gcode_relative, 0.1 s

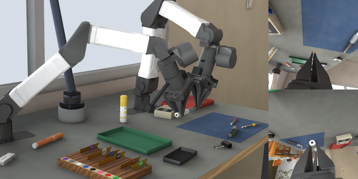R 359 181 71, -3 61 -79, -99 -11 -5, 15. L 346 296 77, 3 -46 -89, 99 11 -3, 4. Camera 1206 -833 432, -71 67 -21, 68 73 3

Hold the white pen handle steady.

T1 G91 G1 X1.0 Y0.4 Z-0.2 A0.0 B-0.3 C-0.1 S4.9
T2 G91 G1 X0.2 Y7.6 Z0.0 A0.1 B-0.5 C0.0 S0.0
